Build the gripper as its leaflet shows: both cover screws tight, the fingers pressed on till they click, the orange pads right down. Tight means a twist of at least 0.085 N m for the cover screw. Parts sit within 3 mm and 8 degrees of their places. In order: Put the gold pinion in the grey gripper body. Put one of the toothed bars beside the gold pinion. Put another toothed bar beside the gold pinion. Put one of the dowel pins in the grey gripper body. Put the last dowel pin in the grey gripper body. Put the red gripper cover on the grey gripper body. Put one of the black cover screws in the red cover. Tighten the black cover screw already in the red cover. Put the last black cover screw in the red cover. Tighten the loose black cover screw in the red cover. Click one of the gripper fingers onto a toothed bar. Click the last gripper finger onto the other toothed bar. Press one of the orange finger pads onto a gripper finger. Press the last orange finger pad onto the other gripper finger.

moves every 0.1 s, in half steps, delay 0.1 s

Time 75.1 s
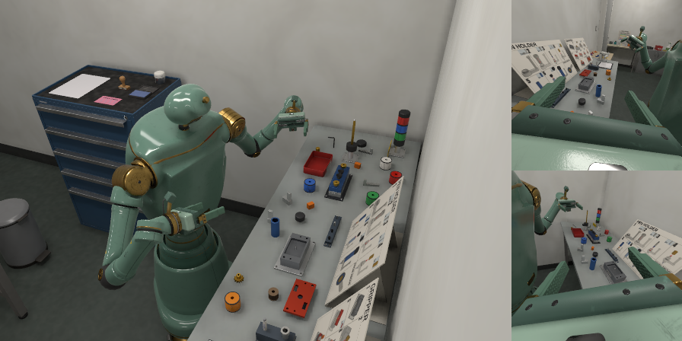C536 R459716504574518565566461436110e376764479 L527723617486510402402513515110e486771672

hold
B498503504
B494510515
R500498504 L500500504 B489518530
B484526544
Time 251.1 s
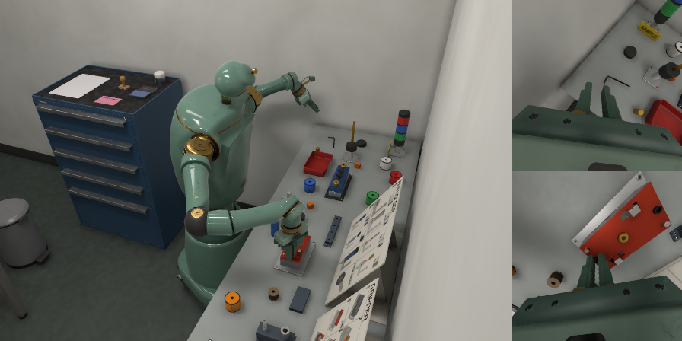C536 R520774503500600500590500544008e449720491 L569753725564577504506500400019e476745750

R501506498500614500500
R501506498500606500500
R501504498500568500500
hold
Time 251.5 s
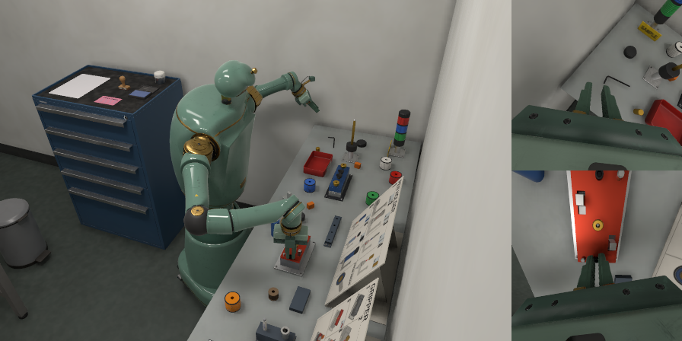C536 R520774503500600500597500477008e449718490 L569753725564577504506500400019e476745750

R501504498500506500500
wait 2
R501504498500500500514
R501504498500500500505
hold
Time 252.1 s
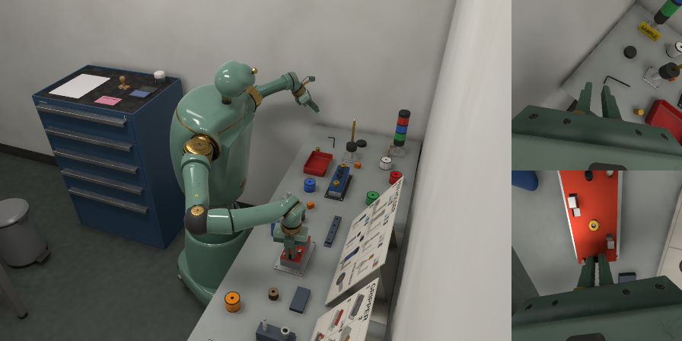C536 R520774503500600500597500476008e449718490 L569753725564577504506500400019e476745750

hold
hold
hold
hold
R499490502
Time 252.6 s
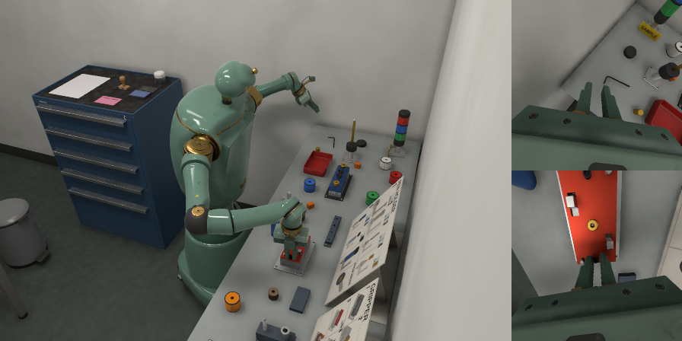C536 R520775502500600500597500475013e449718490 L569753724564577504506500400019e476745750

R499482502500494500500
R500486500498458499500
R500494500501418498500
R498500499500398500500
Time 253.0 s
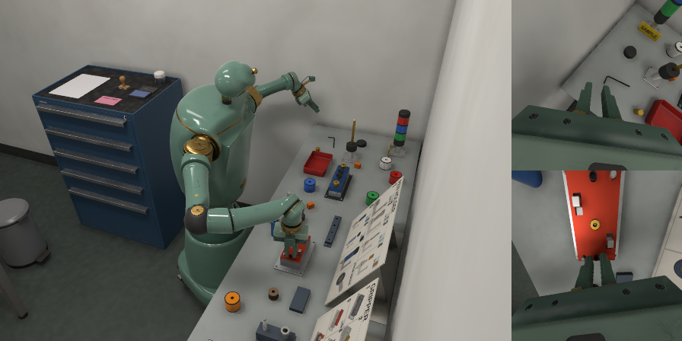C536 R520772503500600500599500487013e449718490 L569753724564577504506500400019e476745750

R498500499500394500500
R499500502500392500500
R499500502500394500500
R500500500500394500500
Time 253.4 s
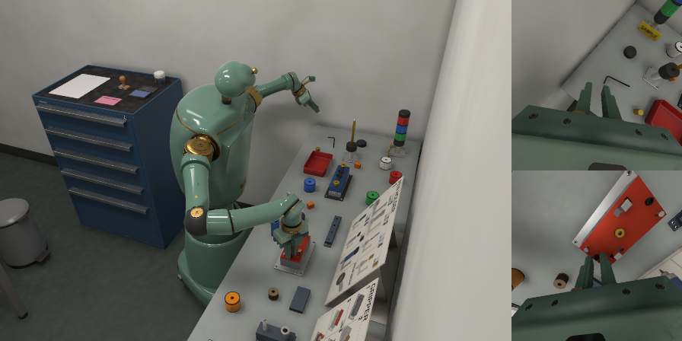C536 R520772503500600500574500567013e449720491 L569753724564577504506500400019e476745750

R500500500500394500500
R500500500500394500500
R500498500499394497500
R497500501501394498500
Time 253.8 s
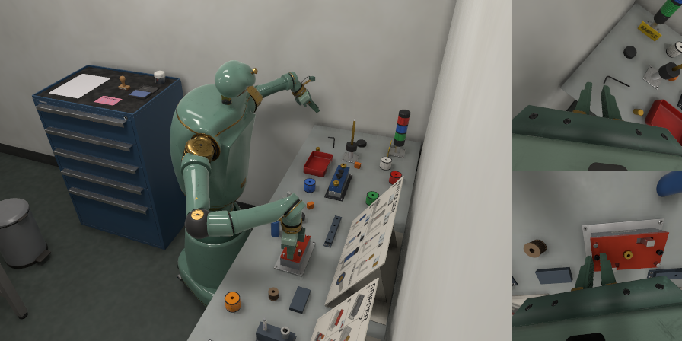C536 R520772503500600500515500599013e449722491 L569753724564577504506500400019e476745750

R497500501500394500500
R500500500498396499500
R500500500498396499500e502520504
R500498500500394500500
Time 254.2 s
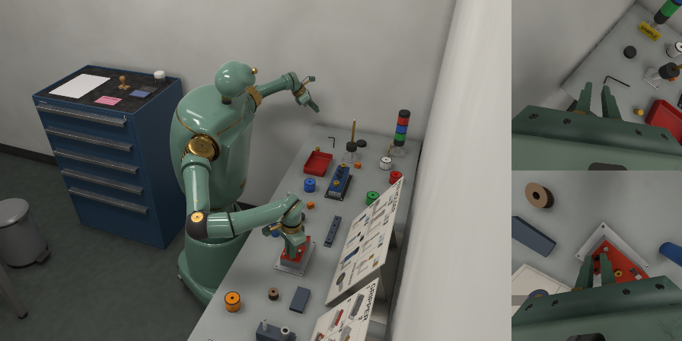C536 R520772502500600500434500575013e449725492 L569754724564577504506500400019e476745750

R499500502500394500500
R498500499498394499500
R498500499498394499500
R500498500500394500500
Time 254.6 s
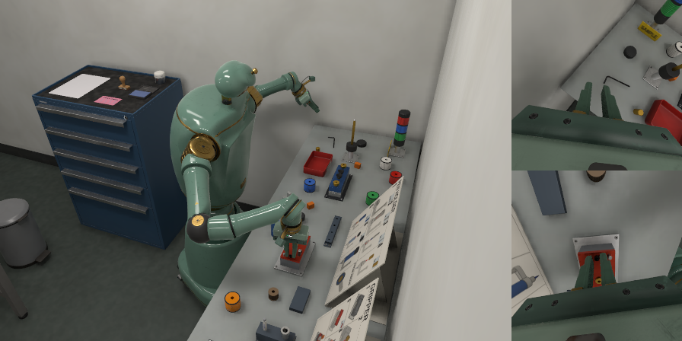C536 R520773503500600500401500516013e449728492 L569754724564577504506500400019e476745750

R499500502500394500500
R499500502501394498500
R500500500501394498500
R500500500500394500500e505524508
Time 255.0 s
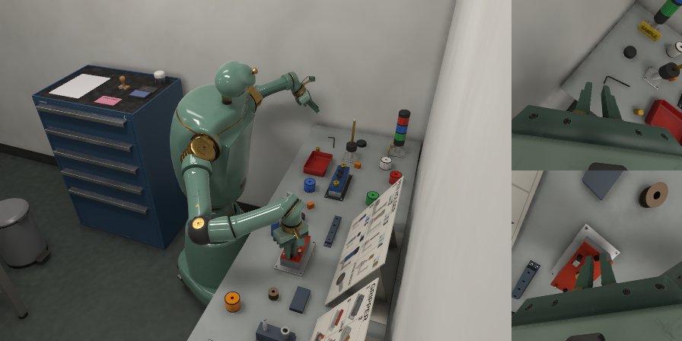C536 R520772503500600500425500434013e450732493 L569754724564577504506500400019e476745750

R500500500500396500500
R499500502500396500500
R499500502499402497500
R499506502499438497500
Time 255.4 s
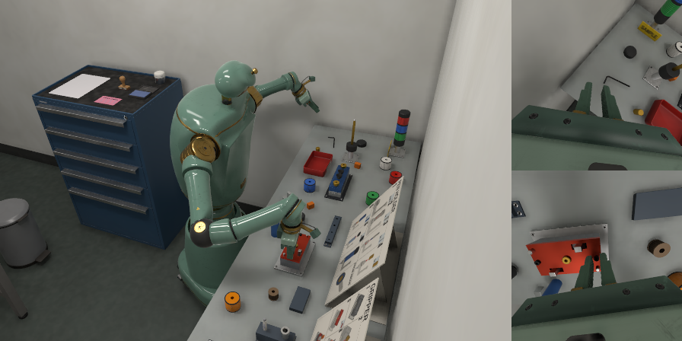C536 R520772503500600500492500400013e451737495 L569754724564577504506500400019e476745750

R498512499500476500500
hold
hold
R500500500
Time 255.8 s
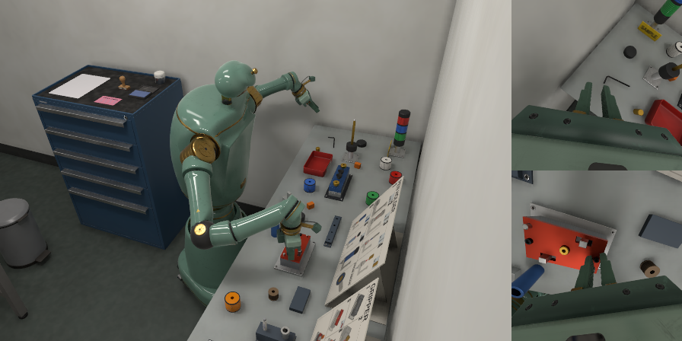C536 R520774503500600500512500401013e451738495 L569754724564577504506500400019e476745750

R500500500500502500487
hold
hold
hold
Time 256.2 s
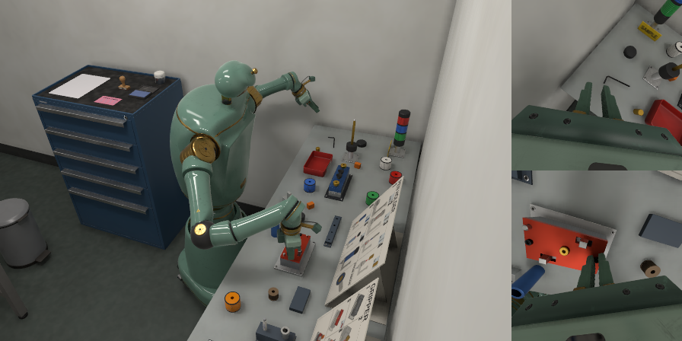C536 R520774503500600500511500401008e451738495 L569754724564577504506500400019e476745750

R500500500500524500500
R500500500500566500500
R500500500499598502500e497484493
R498498499499608502500
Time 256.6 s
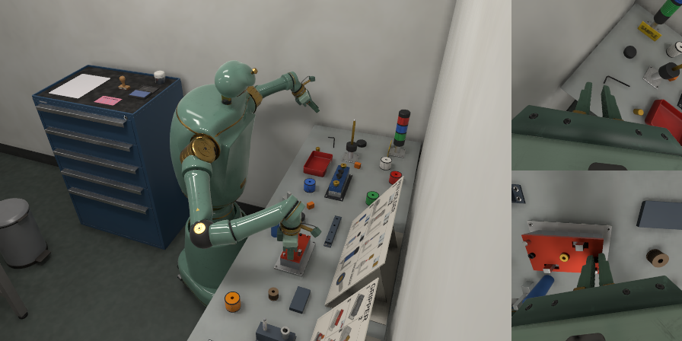C536 R520774503500600500470500405008e450736494 L569754724564577504506500400019e476745750

R500498500500608500500
R500498500500608500500
R500498500499610502500
R501498498499610502500
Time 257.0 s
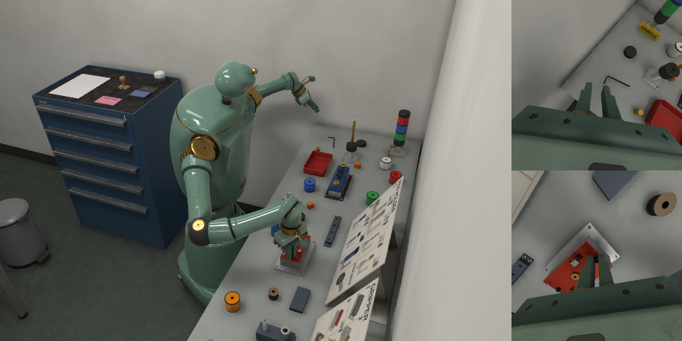C536 R520774503500600500410500456008e450731493 L569753724564577504506500400019e476745750

R499498497500608500500
R499498497500610500500
R499498497500610500500
R501498498499608502500
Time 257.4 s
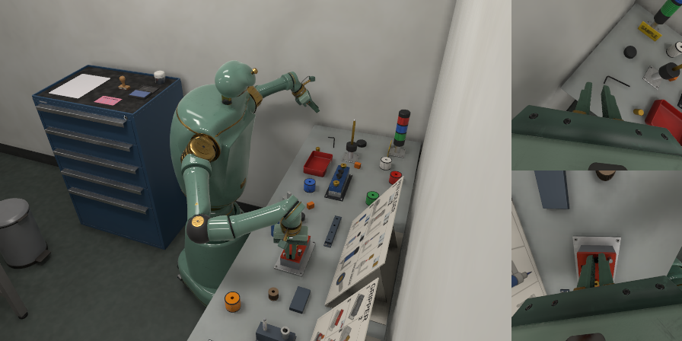C536 R520774503500600500406500534008e449728492 L569754724564577504506500400019e476745750

R499498497499608502500
R499498497500610500500
R499498497500610500500
R499498497499610502500
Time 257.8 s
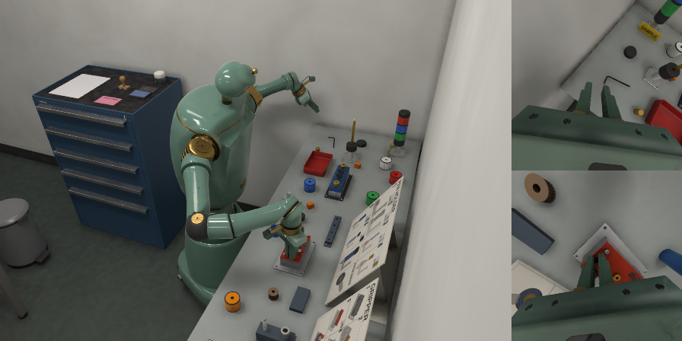C536 R520774503500600500450500587008e449725491 L569754725564577504506500400019e476745750

R499498497499608502500
R499498497500608500500
R499498497500610500500
R499496497500610500500
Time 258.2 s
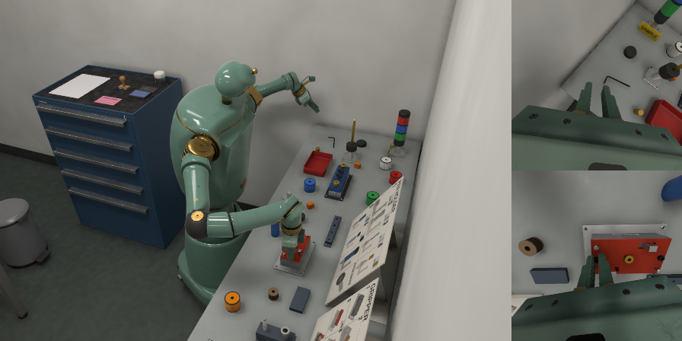C536 R520775503500600500528500596008e449723491 L569754724564577504506500400019e476745750

R501496498500610500500
R501496498499610502500
R501496498500608500500
R501496498498608499500
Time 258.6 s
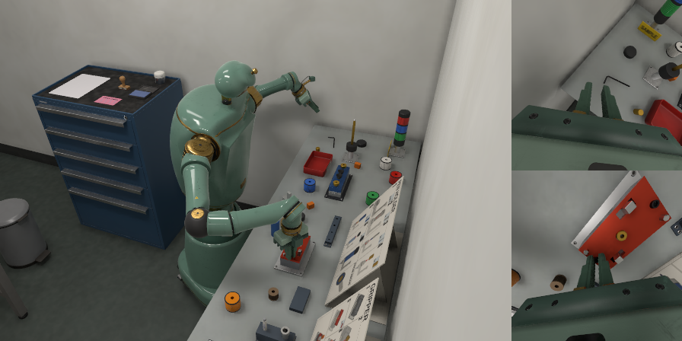C536 R520775503499600500589500546008e449721491 L569753724564577504506500400019e476745750

R499496497498610499500
R501496498500610500500
R501496498500584500500
R501496498500542500500
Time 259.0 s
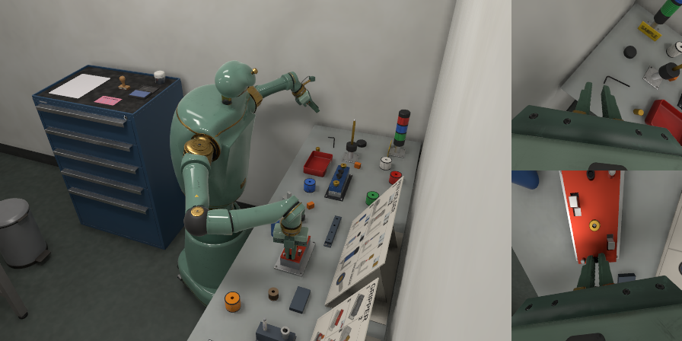C536 R520775503500600500594500465008e449718490 L569753724564577504506500400019e476745750

hold
hold
R501496498498500499515
R501496498498500499505
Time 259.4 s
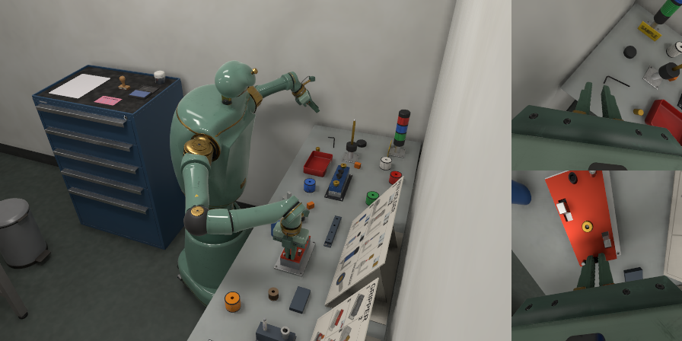C536 R520775503500600501591500459009e449718490 L569754724564577504506500400019e476745750

hold
R499492502
R499486502500490500500
R500488500500454500500
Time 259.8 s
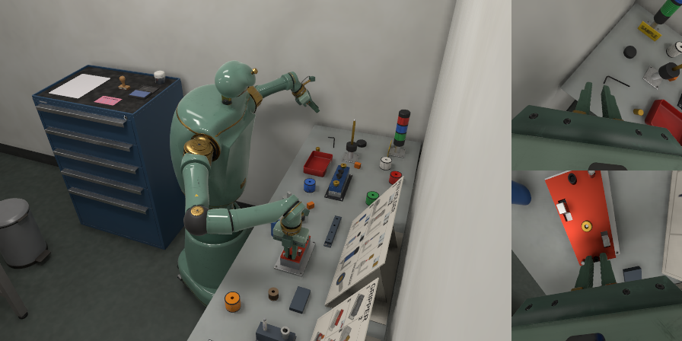C536 R520773503500600500592500460013e449718490 L569754724564577504506500400019e476745750

R498496499500414500500
R497500501500396500500
R499500502500392500500
R500500500500390500500
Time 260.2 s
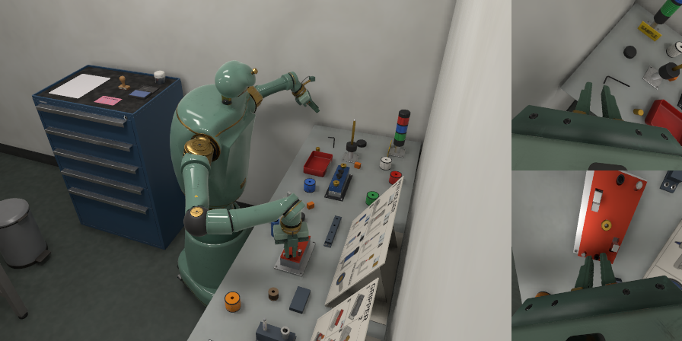C536 R520772503500600500595500530013e449719490 L569754724564577504506500400019e476745750

R500500500500390500500
R500498500498390499500
R499498502498390499500
R497500501500392500500
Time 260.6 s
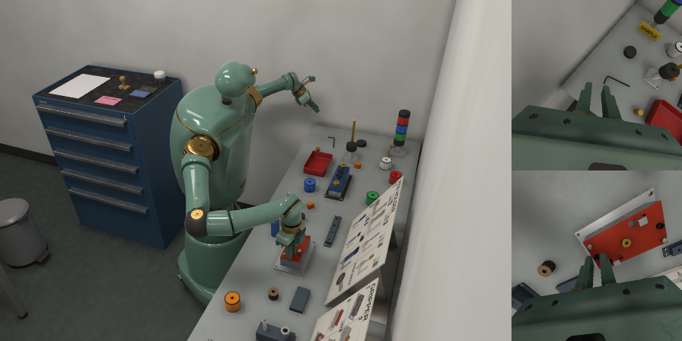C536 R520772503500600500553500585013e449721491 L569754724564577504506500400019e476745750

R500500500500392500500e502520504
R500500500500390500500
R500500500500390500500
R500500500500392500500
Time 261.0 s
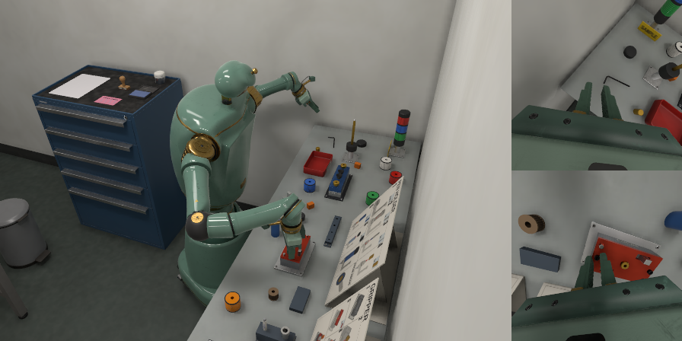C536 R520772503500600500475500597013e449724491 L569754724564577504506500400019e476745750

R499500502500392500500
R498500499498392499500
R498500499499390497500
R500498500501390498500
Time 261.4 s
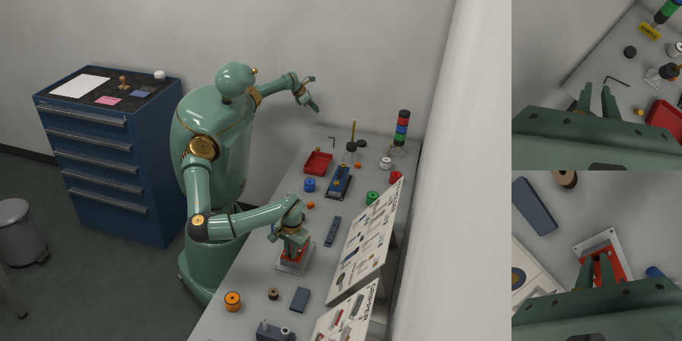C536 R520773502500600500413500550013e450727492 L569754724564577504506500400019e476745750

R499498502500390500500
R499500502498390499500
R500500500498390499500
R500500500500392500500e505524508
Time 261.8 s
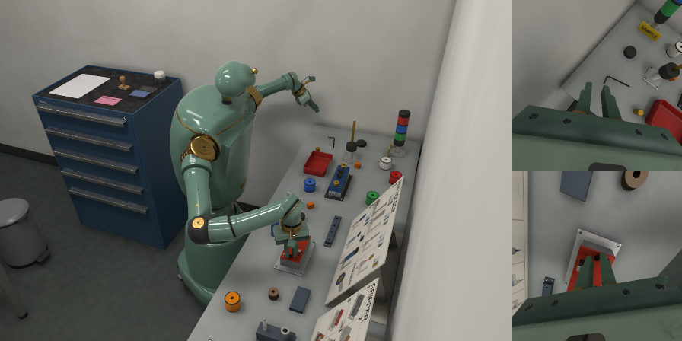C536 R520772503500600500408500462013e450731493 L569754724564577504506500400019e476745750

R498500499500392500500
R499500502501392498500
R499498502501390498500
R499500502500390500500
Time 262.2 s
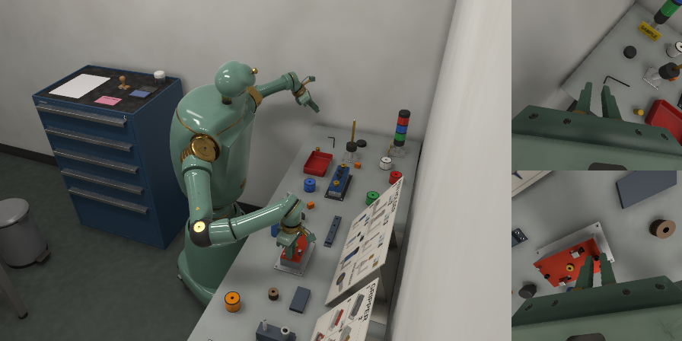C536 R520772503500600500463500407013e451736494 L569754724564577504506500400019e476745750

R500502500498398499500e507528511
R498508499500436500500
R498512499
R500510500
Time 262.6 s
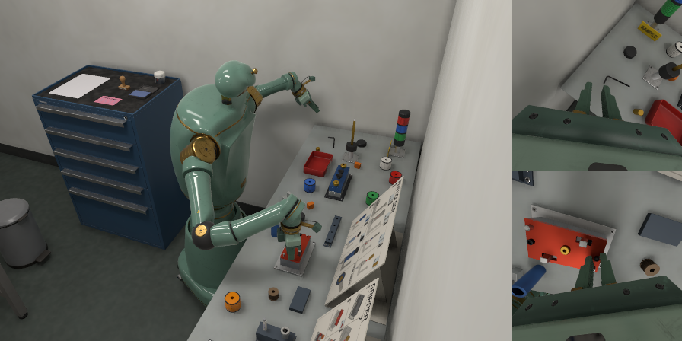C536 R520774502500600500511500401013e451740496 L569754724564577504506500400019e476745750

hold
hold
R498498499500500500487
hold
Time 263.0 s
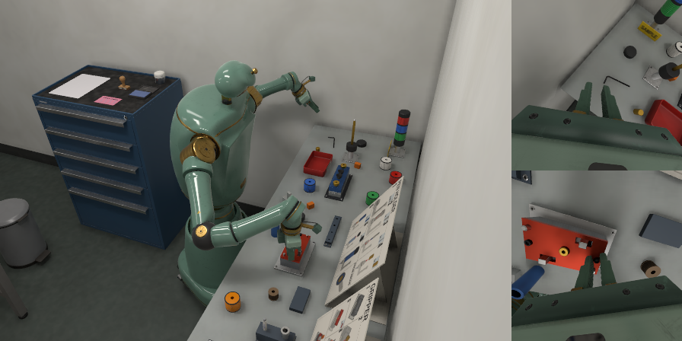C536 R520775503500600500511500401013e452741496 L569754724564577504506500400019e476745750

hold
hold
R500498500498508499500
R500498500498544499500
R500498500500584500500
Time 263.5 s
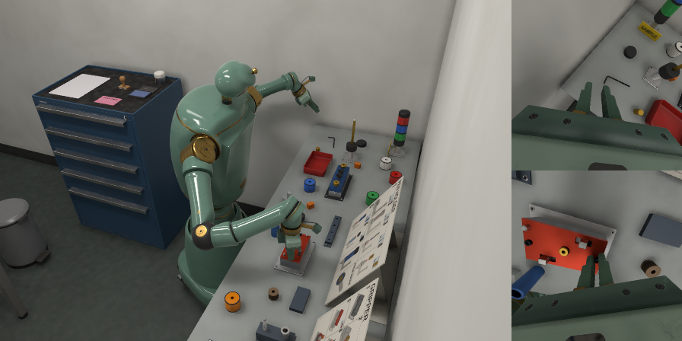C536 R520775503500600500505500400008e451740496 L569754724564577504506500400019e476745750

R500498500500606500500
R498498499500610500500e496480491
R498498499500608500500
R500498500499608502500
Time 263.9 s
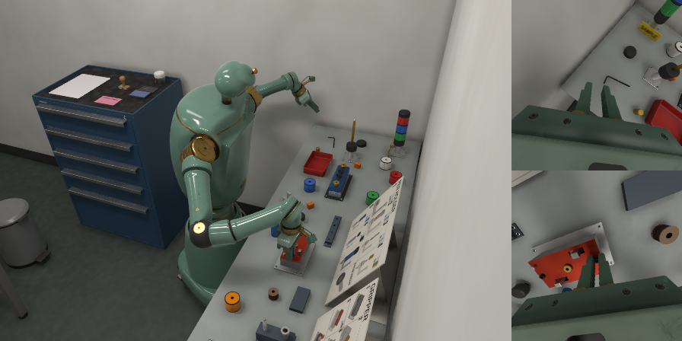C536 R520775503500600500435500424008e450735494 L569754725564577504506500400019e476745750

R500498500501608503500
R499498497502610501500
R499498497500610500500
R499498497499608502500
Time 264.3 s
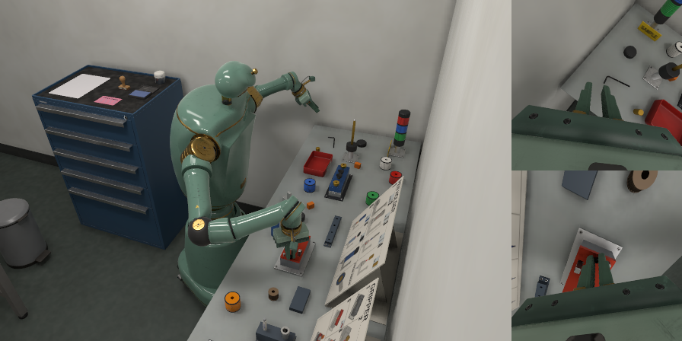C536 R520775503500600500401500484008e449732493 L569754724564577504506500400019e476745750

R499498497499608502500
R499496497499610502500
R499496497499610502500
R499496497499610502500
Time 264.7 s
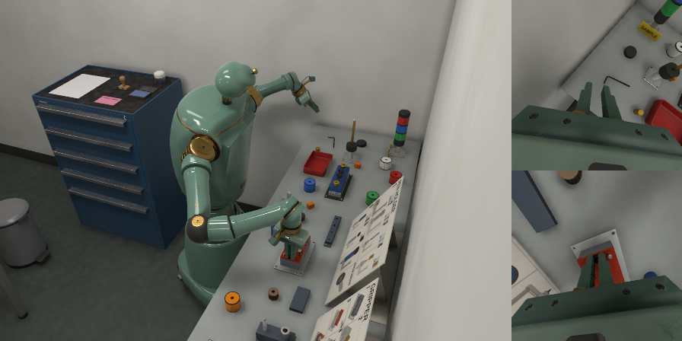C536 R520775503500600500427500568008e449727492 L569754724564577504506500400019e476745750

R499496497500610500500
R499496497500610500500
R499496497499608502500
R498496499499608502500
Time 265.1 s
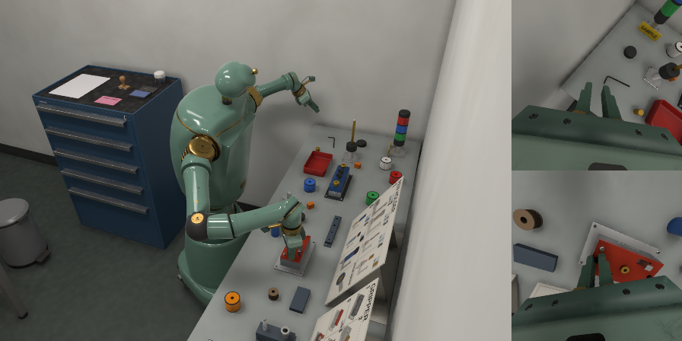C536 R520775503500600500489500599008e449725491 L569754724564577504506500400019e476745750

R498496499500610500500
R498496499500610500500
R498496499500610500500
R498496499499608502500
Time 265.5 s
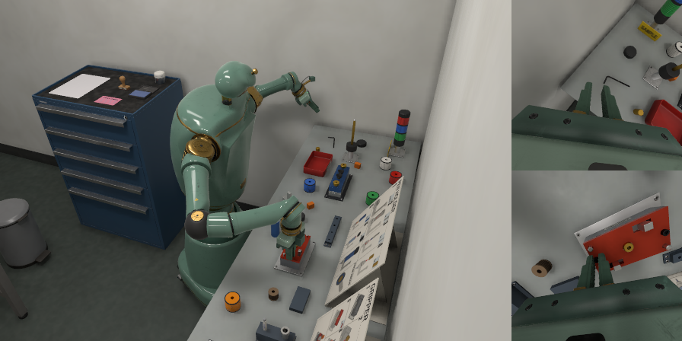C536 R520775503500600500571500570008e449722491 L569754724564577504506500400019e476745750

R500496500499608502500
R500496500500610500500
R500496500500610500500
R500496500500602500500
